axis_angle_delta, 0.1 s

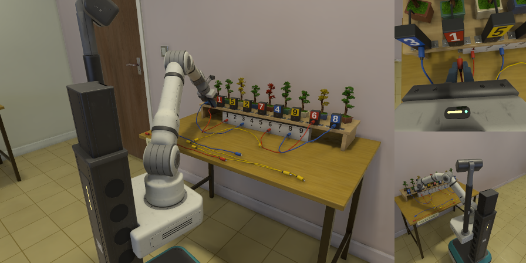R 672 403 130, 58 8 -81, 15 -99 1, 13. Base. Camera -370 -766 568, 57 74 -36, 78 -63 -4

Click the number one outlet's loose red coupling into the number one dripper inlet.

position: 0.7 0.5 -0.3; rotation: 0.14 -0.05 0.99 1.8; gripper: 0.0
base: 0.0 0.0 0.0
